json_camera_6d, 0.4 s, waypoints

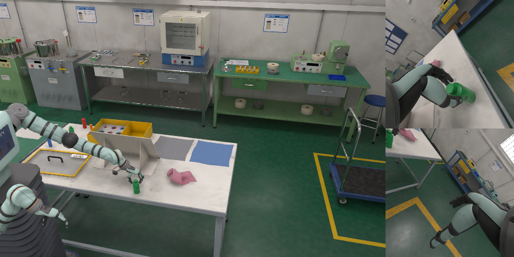R -594 414 1266, -1 86 50, 100 2 -2, 81, tips 13 -10 103, 18 89 104, 3 90 105. L -339 316 1737, -1 86 50, -100 4 -9, 38, tips 13 -14 104, 18 -65 105, 4 -65 105. Base. Camera 1232, 1 -87 -50
{"right": {"position": [-0.594, 0.414, 1.266], "rotation": [0.028, -0.502, 0.864, 1.000, 0.022, -0.020], "gripper": 0.081, "thumb": [0.013, -0.010, 0.103], "index": [0.018, 0.089, 0.104], "middle": [0.003, 0.090, 0.105]}, "left": {"position": [-0.339, 0.316, 1.737], "rotation": [0.096, 0.501, -0.860, -0.995, 0.042, -0.086], "gripper": 0.038, "thumb": [0.013, -0.014, 0.104], "index": [0.018, -0.065, 0.105], "middle": [0.004, -0.065, 0.105]}, "base": [0.000, 0.000, 0.000]}

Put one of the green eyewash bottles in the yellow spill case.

{"right": {"position": [-0.594, 0.414, 1.266], "rotation": [0.028, -0.502, 0.864, 1.000, 0.021, -0.020], "gripper": 0.081, "thumb": [0.013, -0.010, 0.103], "index": [0.018, 0.089, 0.104], "middle": [0.003, 0.090, 0.105]}, "left": {"position": [-0.339, 0.312, 1.736], "rotation": [0.096, 0.501, -0.860, -0.995, 0.041, -0.087], "gripper": 0.033, "thumb": [0.013, -0.020, 0.103], "index": [0.018, -0.061, 0.104], "middle": [0.004, -0.064, 0.105]}, "base": [0.000, 0.000, 0.000]}
